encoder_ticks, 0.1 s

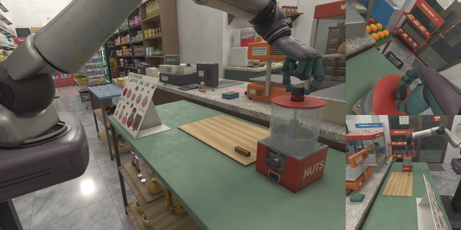R joints 33 56 52 59 101 -84 -83, 678 -210 268, 0 0 -100, 14 -99 0, 32, tips 14 23 124, 24 69 125, 6 70 125, -9 40 61, -21 39 55. Torso joints 720. Base. Camera 128 -511 391, 45 84 -31, 87 -50 -7
2423,2690,2638,2716,3199,1091,1100,32,14,23,124,24,69,125,6,70,125,-9,40,61,-21,39,55,720,0,0,2048

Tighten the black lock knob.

2589,2650,2740,2888,3179,1358,787,32,14,22,124,24,69,125,6,70,125,-9,40,61,-20,39,55,720,0,0,2048
